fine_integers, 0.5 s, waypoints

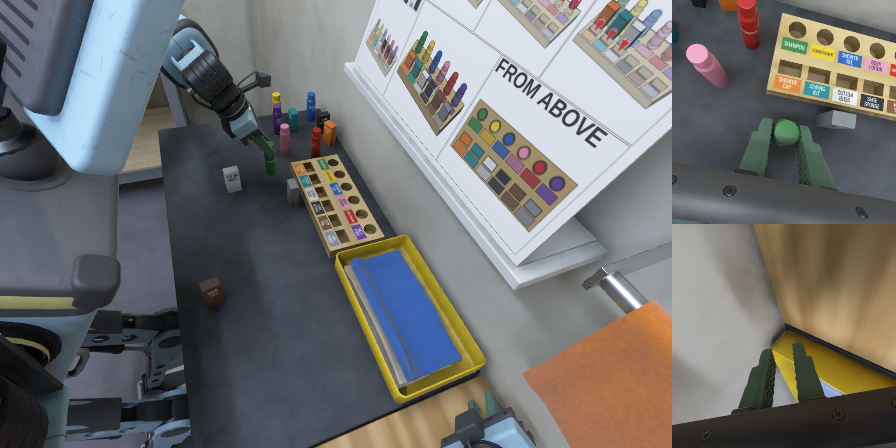R 656 -385 866, 62 49 -61, -71 0 -71, 20. L 471 254 916, 49 -1 -87, 0 -100 1, 25. Base. Camera 348 -407 1440, 29 58 -77, 93 -35 9
65581,-38534,86569,-17462,14049,-2382,1957,47114,25375,91632,30246,-9,7948,2506,0,0,0

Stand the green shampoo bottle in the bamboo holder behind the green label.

65587,-38537,86560,-17462,14050,-2380,1957,60109,25224,92522,30248,-3,7960,2022,3,21,0
